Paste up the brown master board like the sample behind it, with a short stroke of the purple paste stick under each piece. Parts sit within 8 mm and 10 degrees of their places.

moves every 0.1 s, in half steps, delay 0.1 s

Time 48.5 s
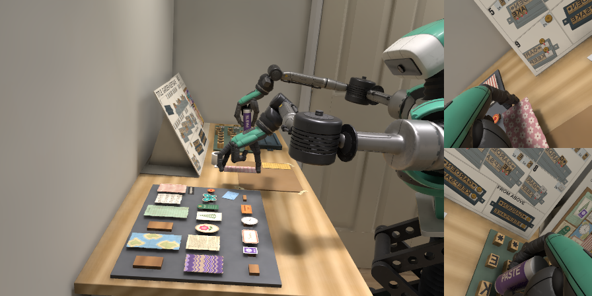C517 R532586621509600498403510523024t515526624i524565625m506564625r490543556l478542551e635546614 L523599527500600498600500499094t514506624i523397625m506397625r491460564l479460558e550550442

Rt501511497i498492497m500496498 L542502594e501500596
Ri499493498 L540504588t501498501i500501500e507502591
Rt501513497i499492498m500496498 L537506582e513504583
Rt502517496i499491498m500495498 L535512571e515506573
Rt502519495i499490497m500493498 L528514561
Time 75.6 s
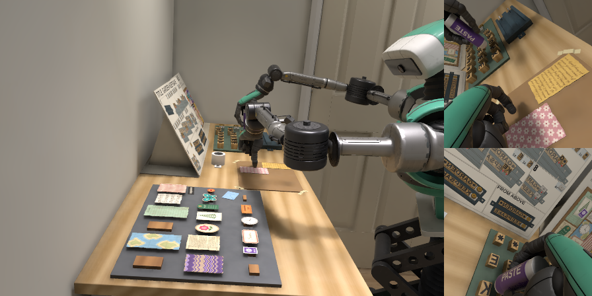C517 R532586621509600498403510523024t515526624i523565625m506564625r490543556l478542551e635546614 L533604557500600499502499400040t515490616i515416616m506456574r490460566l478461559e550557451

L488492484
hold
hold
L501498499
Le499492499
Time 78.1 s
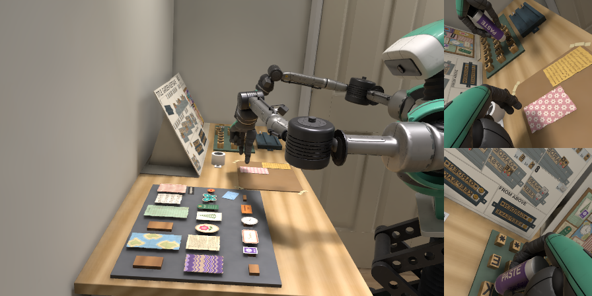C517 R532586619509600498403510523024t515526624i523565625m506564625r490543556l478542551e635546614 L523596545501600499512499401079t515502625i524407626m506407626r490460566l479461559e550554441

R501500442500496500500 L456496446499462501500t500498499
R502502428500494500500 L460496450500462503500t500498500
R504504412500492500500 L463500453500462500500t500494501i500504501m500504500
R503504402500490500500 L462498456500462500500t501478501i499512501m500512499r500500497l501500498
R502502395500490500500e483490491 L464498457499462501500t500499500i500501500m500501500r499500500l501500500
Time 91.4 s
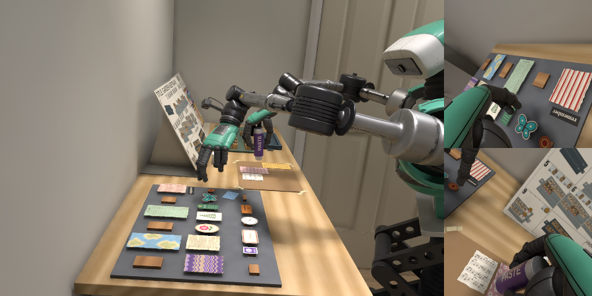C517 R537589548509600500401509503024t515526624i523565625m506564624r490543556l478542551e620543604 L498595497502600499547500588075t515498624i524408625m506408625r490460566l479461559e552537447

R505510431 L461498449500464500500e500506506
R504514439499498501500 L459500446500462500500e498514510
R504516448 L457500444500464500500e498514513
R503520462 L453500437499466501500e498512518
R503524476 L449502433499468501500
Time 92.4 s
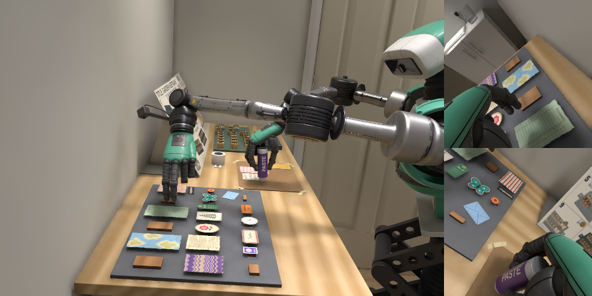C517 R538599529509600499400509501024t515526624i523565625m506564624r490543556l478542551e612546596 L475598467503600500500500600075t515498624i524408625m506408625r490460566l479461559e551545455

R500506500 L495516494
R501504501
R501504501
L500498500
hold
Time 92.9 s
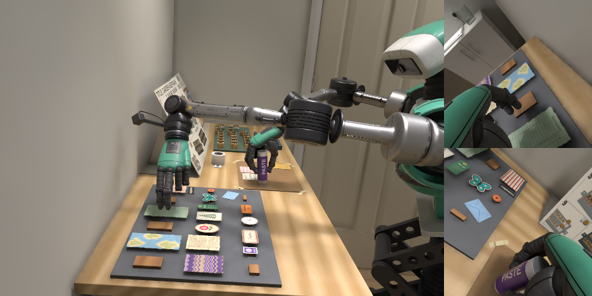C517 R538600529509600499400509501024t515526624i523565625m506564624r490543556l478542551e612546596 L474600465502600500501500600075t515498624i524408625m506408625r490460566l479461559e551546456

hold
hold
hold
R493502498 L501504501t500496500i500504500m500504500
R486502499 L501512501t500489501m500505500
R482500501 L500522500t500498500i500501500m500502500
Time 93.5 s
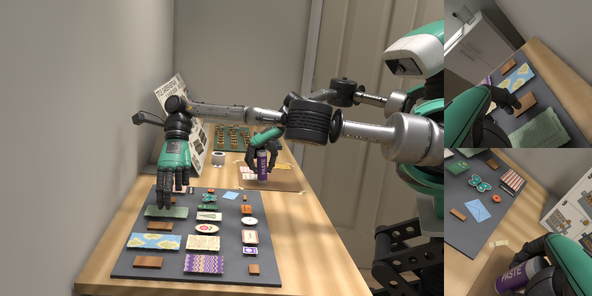C517 R537600529509600499400509500024t515526624i523565625m506564624r490543556l478542551e611546596 L474601466502600500501500600072t515496624i523410625m506410625r490460566l479461559e551547456

R479500500 L500530500t500494500i500503500m500503500
R479502500 L500532500t500503499i500501500m500501500
R483500499 L500526500
R490494501 L500518500m500499500
R496486501 L500510500
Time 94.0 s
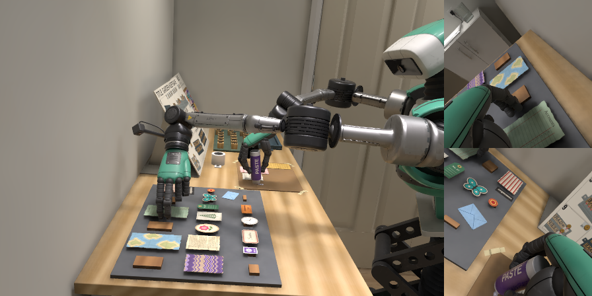C517 R532600529510600500400510500024t515526624i523565625m506564624r490543556l478542551e609547593 L474608465503600500501500600066t515494624i523412625m506413625r490460566l479461559e551550456

R501472507 L500504500
R505462517
R507462537
R509470551
R510478553
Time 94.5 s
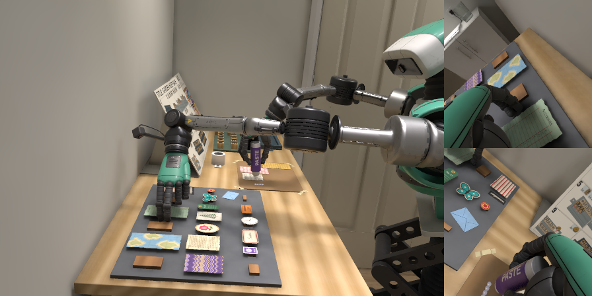C517 R533593535509600499400509501024t515526624i523565625m506564624r490543556l478542551e614544598 L474609465502600500501500600067t515494624i523412625m506412625r490460566l479461559e551551456

R509486546
R506492533
R502494520501500499500
hold
R500498503
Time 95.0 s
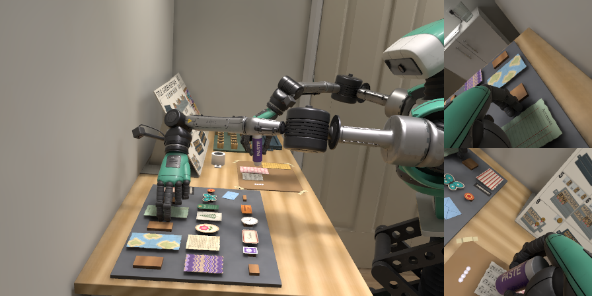C517 R534590544510600500400510501024t515526624i523565625m506564624r490543556l478542551e618543602 L474609466502600499501500600067t515494624i523412625m506412625r490460566l479461559e551551456

Lm501500500
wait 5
L500502500
Lm499500500
hold
hold
L500500500t500493500i500505500m500505500
hold
Lm500505500
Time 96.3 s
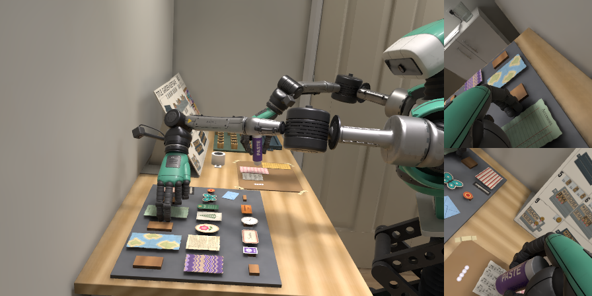C517 R535590544510600500400510501024t515526624i523565625m506564624r490543556l478542551e618543602 L474609466502600500501500600061t515491624i523415625m506416625r490460566l479461559e551551456

L500500500t500495500i500505500m500505500
Lt500495500i500505500
Lt500499500i500501500m500501500
Lt500499500i500499500
Lr500500499l500500499
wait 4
L501498499
hold
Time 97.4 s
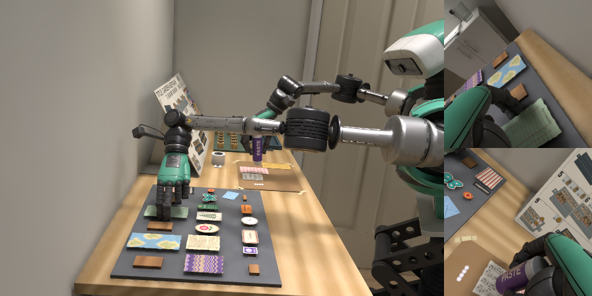C517 R535590544510600500400510501024t515526624i523565625m506564624r490543556l478542551e618543602 L474609466502600500501500600056t515489624i523417625m506418625r490460565l479461558e551551456

L500496500
L500492500t500498500i500501500
L500486500
L500480500
L500474500
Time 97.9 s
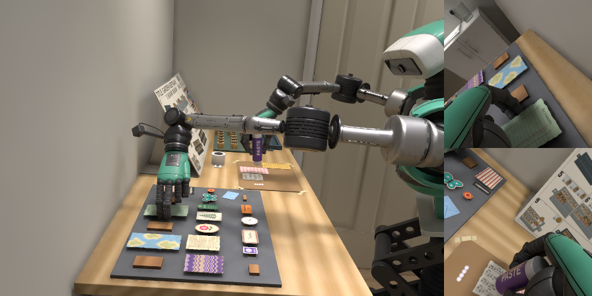C517 R534590544510600500400510501024t515526624i523565625m506564624r490543556l478542551e618543602 L474608465502600500501500600056t515488624i523417625m506418625r490460565l479461558e551550456

L503472500
L503478500
L500486500
L500492500
hold
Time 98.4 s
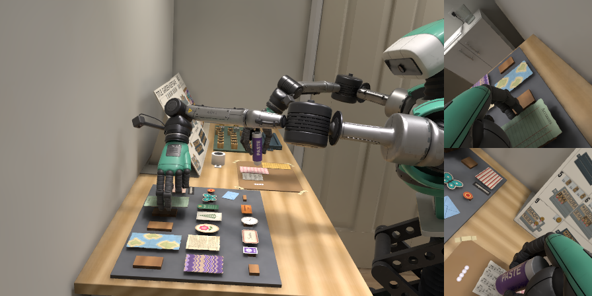C517 R534590544510600500400510501024t515526624i523565625m506564624r490543556l478542551e618543602 L474602466502600500501500600056t515488624i524417625m506418625r490460565l479461558e551547456

hold
Rt502517496i499491498
hold
R503498506 L503494500
R504498513t502515496 L507490505
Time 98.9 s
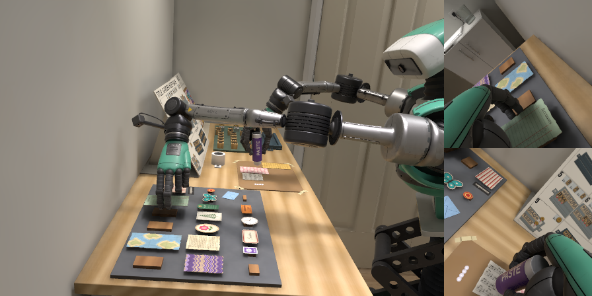C517 R535590545510600500400510501024t515527624i524566626m506564625r490543556l478542551e618543602 L474601466503600500501500600056t515488624i524417625m506418625r490460565l479461558e551547456

R504496526t501513497i499491498m500495499 L516488515
R507496537t501512497i499492498m500496499 L527492527e501482480
R509496551500502500500t501511497 L539492537e501478477
R510494561500504500500t501509498i499493498m500497499 L550494546e501482480
R511492574500506500500t501508498i499494498 L558496555e502488485
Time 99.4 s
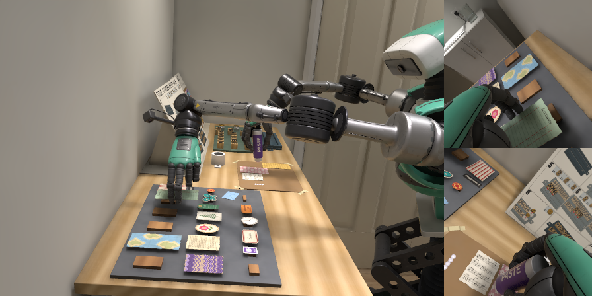C517 R536589556510600500401510502024t515526624i524566626m506565625r490543556l478542551e624544607 L482599474502600500501500600056t515488624i524417625m506418625r490460565l479461558e551543450

R514492584500506500500m500498499 L565498562500500500500e501482499
R517494593500508500500 L570498568e505474506
R517492598500510500500t501511497i499493498m500497498 L574498573e508468517
R515492597500510500500t502514497i498492498m500495498 L577498576e509470527
R514492590501508501500t502515496i498491497m500494498 L577498576e510472534
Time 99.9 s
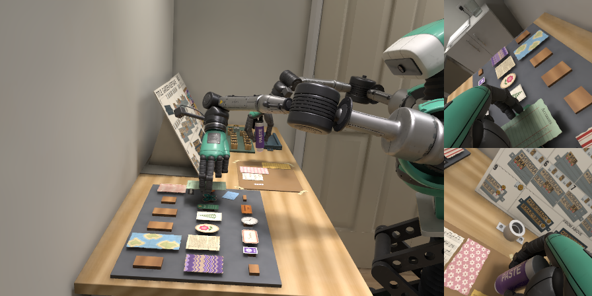C517 R540588578510600499401510509024t515526624i524566625m506565625r490543556l478542551e635545614 L499599490502600500501500600056t515488624i524417625m506418625r490460565l479461558e552538451

R512494578501506501500t502517495i498490497e535498514 L576500574e512472540
R511494571500506500500m500494498 L574500573e513476547
R510492561 L574498573e517474552
R509494551 L573502571e517482555
R508498541 L569506567e516492550
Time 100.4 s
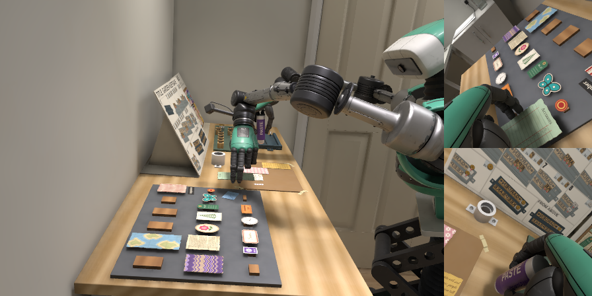C517 R543586599509600498401509514024t515527624i524566625m506564625r490543556l478542551e645545618 L521599512502600500501500600056t515488624i524417625m506418625r490460565l479461558e556530465

R504496531 L561506561
R503498521 L554512553
R502496514 L547516546
L538522536500500500500
L528526528t499499500
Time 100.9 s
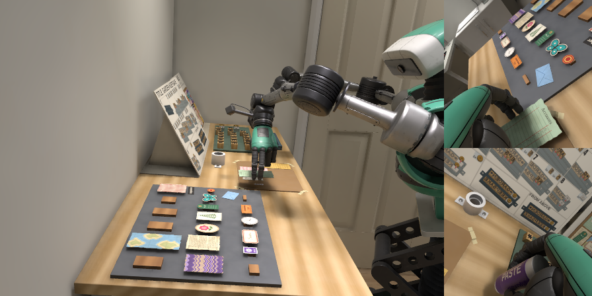C517 R544586605509600498401509514024t515527624i524566625m506564625r490543556l478542551e646546619 L535603526502600499501501600056t515488624i524417625m506418625r490460565l479461558e559532476

L515530516
L505530506
L501522499t500498500
L501514499
hold
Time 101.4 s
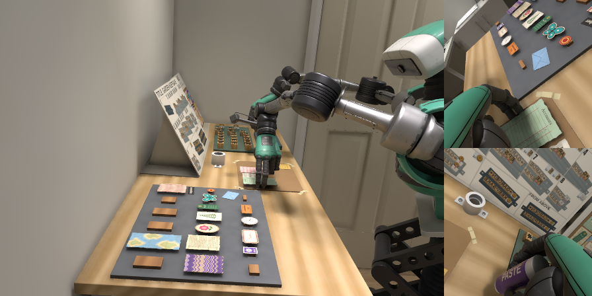C517 R544586604509600498401509514024t515527624i524566625m506564625r490543556l478542551e646546619 L537610528502600500500500600056t515488624i524417625m506418625r490460565l479461558e559535478

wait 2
Lt500499500
L500500500
L500498500t500501500i500499500m500499500
L500494500t500502500i500498500m500498500
L500488500t500503500i500497500m500498500
L500480497t500504500i500497500m500497500
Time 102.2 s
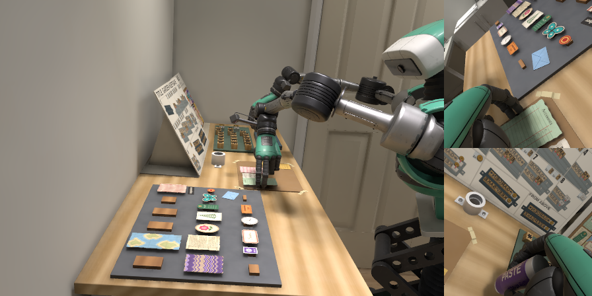C517 R544586604509600498401509514024t515527624i524566625m506564625r490543556l478542551e646546619 L537609528502600500501500600058t515489624i524416625m506416625r490460565l479461558e559535478

R502498493 L499468496t500505500i500496500m500495500r500500501l500500501e504478496
R505500485 L495458491m500496500
R507500472 L483454472
R509502459 L468460450
R511502444500498500500 L454470431
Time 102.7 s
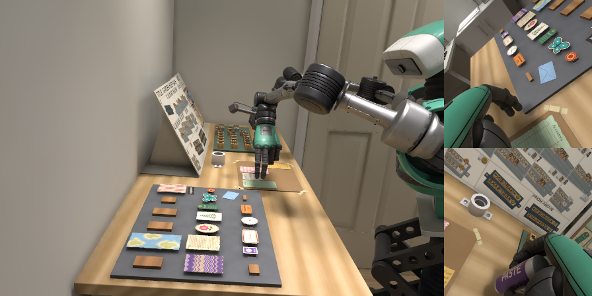C517 R545586599509600498401509514024t515527624i524566625m506564625r490543556l478542551e647545619 L533599523502600500501500600068t515494624i524412625m506412625r490460566l478461559e558529472

R513502431500496500500 L446478417e491470440
R515502419500494500500 L442486410e497466438
R520502409500492500500 L441492408500502500500e497474438
R522506402500492500500 L439498407
R520506400500492500500 L436498406
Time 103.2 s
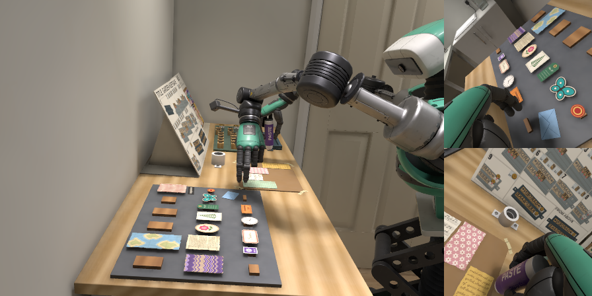C517 R549587580509600499401509509024t515527624i524566625m506564625r490543556l478542551e645545618 L519595501502600500502500600068t515494624i524412625m506412625r490460566l478461559e557523458

R520508403499492499500 L438500408
R518506410499492499500 L438498408
R516508420499492499500 L439498407
R515512427500494500500 L439498407
R513514437500496500500 L441498408
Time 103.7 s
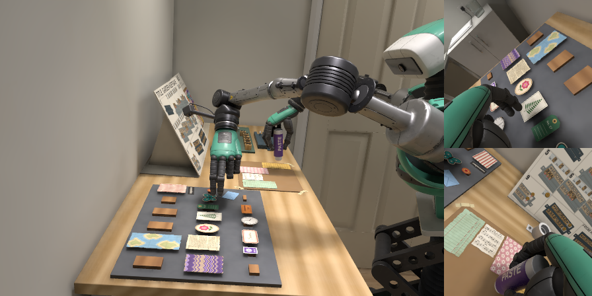C517 R554590554509600500400509501024t515527624i524566625m506564625r490543556l478542551e635544614 L501595473502600500502500600068t515494624i524412625m506412625r490460566l478461559e556525439

R511516447 L438500408
R507522461 L438500408
R504526475 L439498409
R505524487 L440500411e496530474
R503520497e497504500 L442502415500502500500e494540481
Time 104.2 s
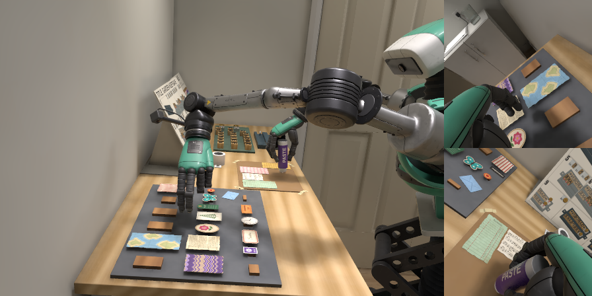C517 R556596544509600500400509501024t515527624i524566625m506564625r490543556l478542551e630545611 L485595451502600500502500600068t515494624i524412625m506412625r490460566l478461559e555529432

R500518500e500498500 L448506423e492536488
R500512500 L455504433500500503500
R501510499 L464510446
R501508499 L473514462
R500506500 L482516481
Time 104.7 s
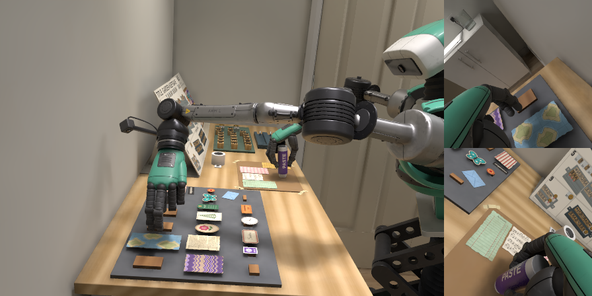C517 R556600544509600500400509501024t515527624i524566625m506564625r490543556l478542551e630546611 L474597432502600500502500600068t515494624i524412625m506412625r490460566l478461559e554537430

R501506501 L492518494
hold
L501502501500500500500
R500502500i499489497m500493498
hold
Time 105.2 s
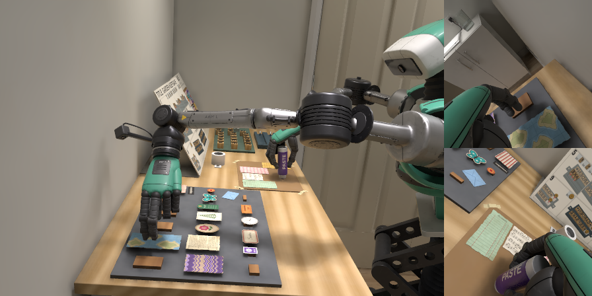C517 R556600544509600500400509501023t515527624i524566625m506564625r490543556l478542551e630547611 L472600430502600500502500600068t515494624i524412625m506412625r490460566l478461559e553540431

L501500501
R494502500 L503504500
R486500499 L503512497
R482500501t501516496i498490497 L503522497
R480502499 L501530499
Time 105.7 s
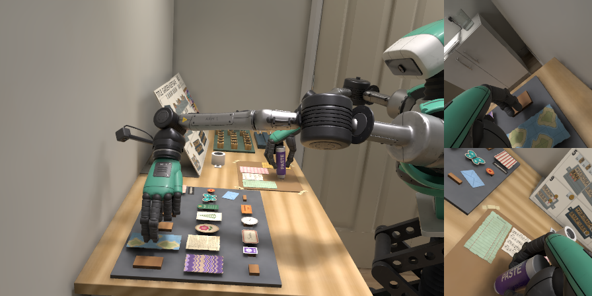C517 R553600544509600500400509501023t515526624i524565625m506564625r490543556l478542551e628547610 L473603430502600500502500600068t515494624i524412625m506412625r490460566l478461559e553541430

R482500501t502515496i498491497m500494497 L501530499500498500500
R482500501 L501528499
R489494499 L500520500
R497486503t502517496 L500512500
R502472509t502519495i498489497m499493498
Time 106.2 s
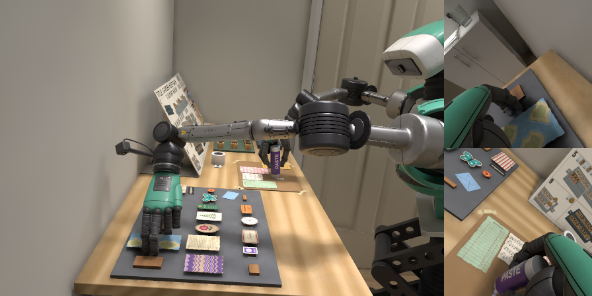C517 R550599544509600500400509501024t515526624i524565625m507564624r490543556l478542551e626546609 L473609430502600500501500600068t514495624i523412625m506412625r490460566l478461559e552543430

R504462516
R506462533
R509470551t502518495m500493497
R509480554t501516496i499489497m500494497 Lt501500501
R508486547
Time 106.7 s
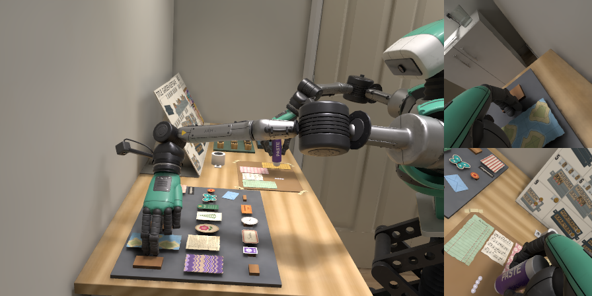C517 R552591554509600499400509501023t515526624i524565625m506564625r490543556l478542551e634544613 L473609430502600499501500600068t515494624i524412625m506411625r490460566l478461559e552544430

R506492533t501515496i499490497m500495498
R502494520i498491497 Lt501501500
Lm500501500
R500498503 Lt500496500i500503500m500503500
Lt500491500i500505500m500505500r500500497l501500497
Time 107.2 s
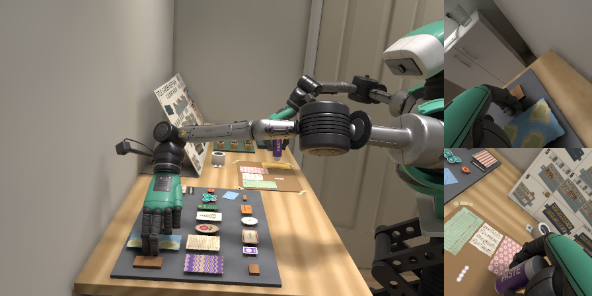C517 R553590559509600499400509501024t515526624i523565625m506564624r490543556l478542551e638545615 L473609430502600500501500600067t515494625i524412625m506412625r490460566l478461559e552543430

Lt501490500i500505500m500506500
Lt500493500m500504500r500500497
L501502499i500503500m500502500r500500497l500500498
L500500497m500501500l500500498
L500500497t500497500r500499498l500499498
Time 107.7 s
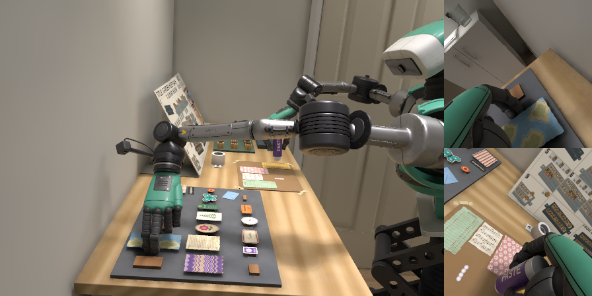C517 R553590559509600499400509501024t515526624i523565625m506564624r490543556l478542551e638545615 L473609430502600500502500600058t515490625i524417625m506417625r490460562l479461556e552543430

Lm500501500l500499500
Lr500499501
Lt500499500l500500502
L501498499r500500502
Lr500500502l500501502
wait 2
Lr500500501
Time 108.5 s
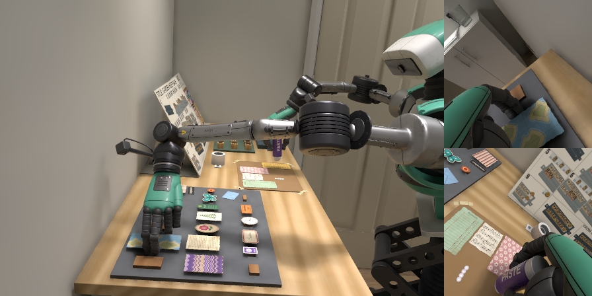C517 R553590559509600499400509501024t515526624i523565625m506564624r490543556l478542551e638545615 L473609430502600500501500600057t515490625i524417625m506418625r490459564l478461557e552543430

hold
L500498500
hold
L500496500
L500492500
L500486500
L501480499
L503476500
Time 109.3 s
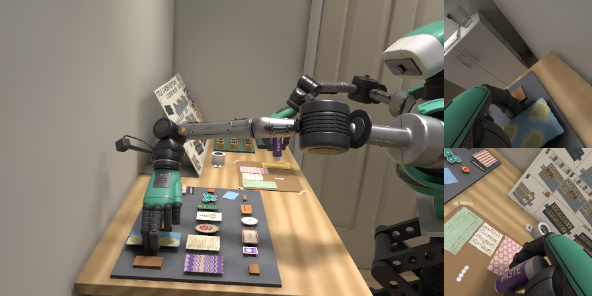C517 R553590559509600499400509501024t515526624i523565625m506564624r490543556l478542551e638545615 L473607430502600500502500600057t515490625i524417625m506418625r490459564l478461557e553543430

L501472501
L500476500
L500484500
hold
hold
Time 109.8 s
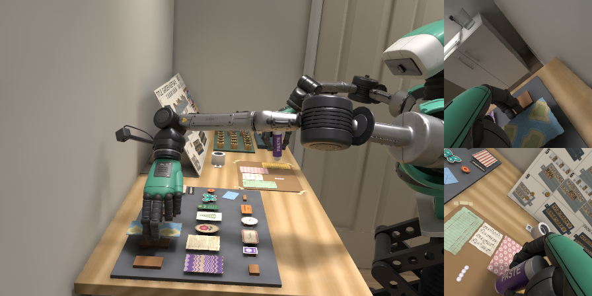C517 R553590559509600499400509501024t515526624i523565625m506564624r490543556l478542551e638545615 L473601430502600500501500600057t515490625i524417625m506418625r490459564l478461557e553540430

hold
R498498507 L503494503
R496498517 L508490509
R496498531 L516488521
R497496544 L524492532
R494494559500504500500 L535494544
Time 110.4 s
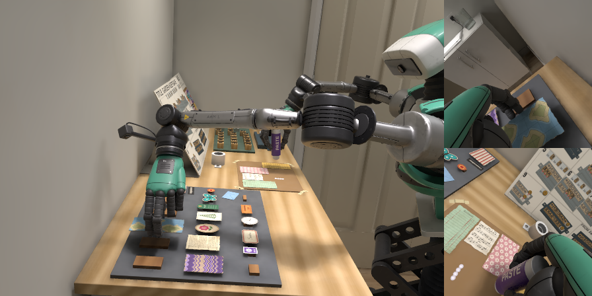C517 R552590564509600500400509501024t515526624i523565625m506564624r490543556l478542551e640545616 L475600433502600500502500600057t515490625i524417625m506418625r490459564l478461557e554539428

R490494572500508500500 L543496556e509482489
R487494587500512500500e527498508 L551496567e504480496
R485494600501514501500e527498508 L557498578e504486502
R484492607501518501500e522500507 L563498584500500500500e501488507
R485494608500518500500e518502505 L564500585e498490515
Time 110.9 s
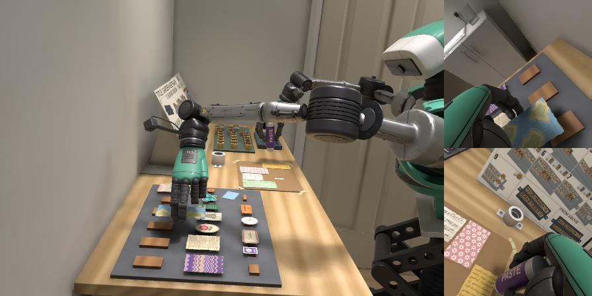C517 R548588587509600499401509510024t515526624i523565625m506564624r490543556l478542551e647546619 L488599451502600500501500600057t515490625i524417625m506418625r490459564l478461557e555534427

R485492608501518501500 L564500588e498492521
R485492605501518501500 L564500588e496492528
R487494593501514501500 L565500587e494492535
R489494583501510501500 L565500587
R490494572501508501500 L565500589e495488551
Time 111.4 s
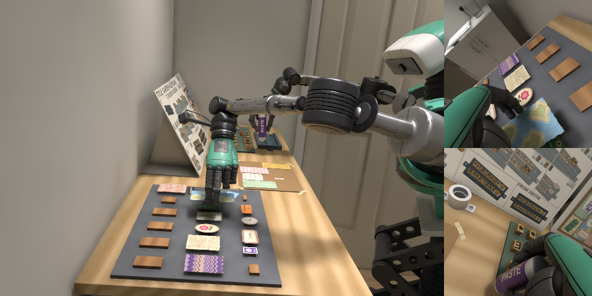C517 R545587614508600497403509525024t515526624i523565625m506564624r490543556l478542551e648546619 L505599474501600500501500600057t515490625i524417625m506418625r490459564l478461557e554532435

R490494560 L565500589e499478558
R493496549 L565500587e501476564
R495496539e497494497 L565500587e507476570
R496496525500500500500e493502498 L564500588e512474576
R496500517 L564502588e516478574
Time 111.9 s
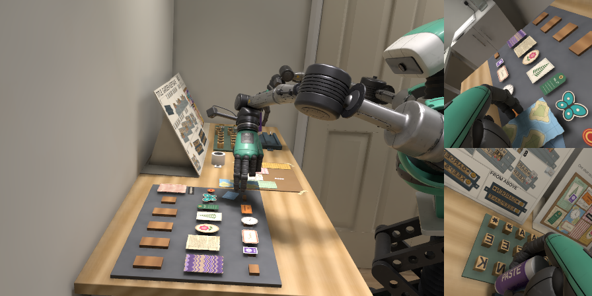C517 R543586627508600497404508527024t515526624i523565625m506564624r490543556l478542551e646545618 L521599496502600500501500600057t515490625i524417625m506418625r490459564l478461557e554527448

L563500586e520480579
R501496501 L564498585e525484580
L564498585e525494575
L563502584500502500500
L559504579e529506571
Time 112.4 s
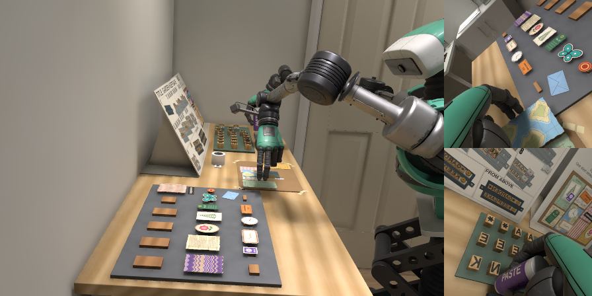C517 R542586630508600497404508527024t515526624i523565625m506564624r490543556l478542551e646546618 L539599522502600500501500600057t515490625i524417625m506418625r490459564l478461557e561524474

L556510573e540498574
L546510566e542498567
L541514557e540502556
L535522544e532510547
L525526534e522516536
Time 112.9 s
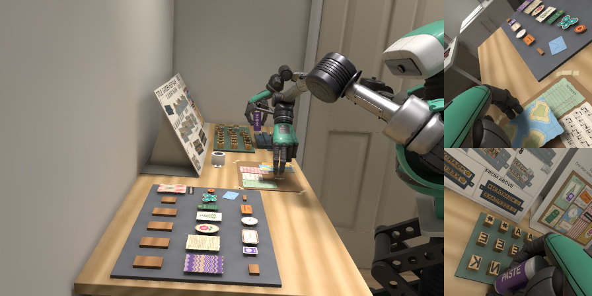C517 R542586630508600497404508527024t515526624i523565625m506564624r490543556l478542551e646546618 L553602540502600499502501600057t515490625i524418625m506418625r490459564l478461557e571525491

L515532519e513518526
L505532506e505514514
L501522501
L501514499
hold
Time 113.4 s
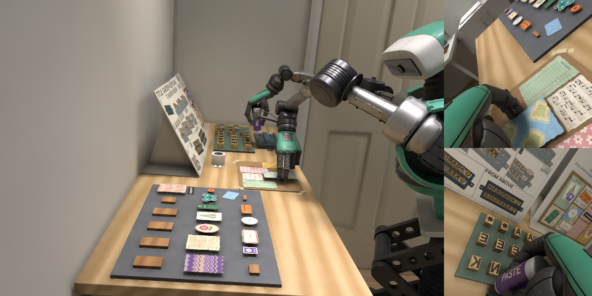C517 R542586630508600497404508527024t515526624i523565625m506564624r490543556l478542551e646546618 L555610543502600499502500600057t515490625i524418625m506418625r490459564l478461557e573528495

L500504500
hold
hold
L500500500
L497498503
L496500504e496512498
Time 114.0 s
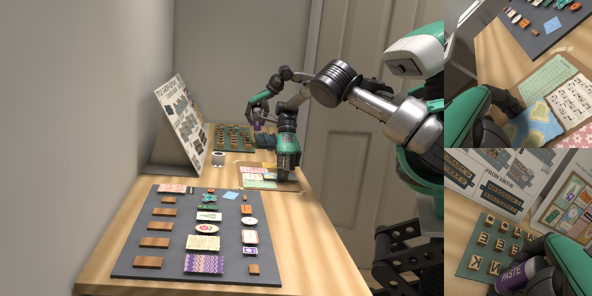C517 R542586630508600497404508527024t515526624i523565625m506564624r490543556l478542551e646546618 L555610543502600500502500600057t515489625i524418625m506418625r490459564l478461557e573528495

R500498500 L497502503e493514498
L499502501500502500500m500501500
hold
hold
hold
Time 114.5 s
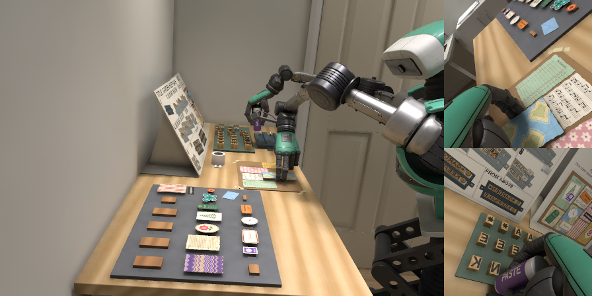C517 R542586630508600497404508527024t515526624i523565625m506564624r490543556l478542551e646546618 L555610544502600500503500600057t514489625i524418625m506418625r490459564l478461557e572530495

hold
L501500499m500501500
L501498499t500501500i500499500m500499500
L500496500t500502500i500498500m500498500
L500488500t500502500i500497500m500497500
R501498499 L501480499t500503500i500497500m500496500
R503498492 L499468496t500508500i500492500m500492500r500500501l500500501
R504498483 L496458490t500508500i500492500m500492500r500500502l500500502
